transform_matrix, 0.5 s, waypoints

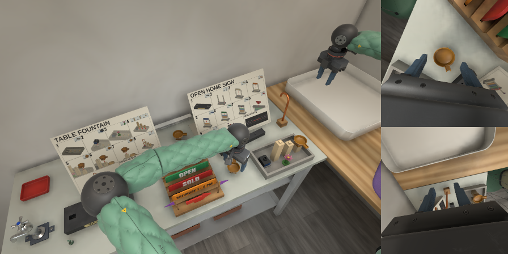R 695 -631 262, 0 0 -100, -99 14 0, 45. L 640 -91 63, 0 0 -100, 95 31 0, 82. Camera 251 278 924, 60 -27 -75, -49 -87 -8
right matrix: -0.136 -0.991 -0.001 0.695 -0.991 0.136 0.002 -0.631 -0.002 0.001 -1.000 0.262; gripper: 0.045
left matrix: -0.314 0.949 -0.004 0.640 0.950 0.314 0.000 -0.091 0.002 -0.003 -1.000 0.063; gripper: 0.082

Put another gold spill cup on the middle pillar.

left matrix: -0.314 0.950 0.000 0.640 0.950 0.314 -0.005 -0.091 -0.004 -0.002 -1.000 0.029; gripper: 0.042
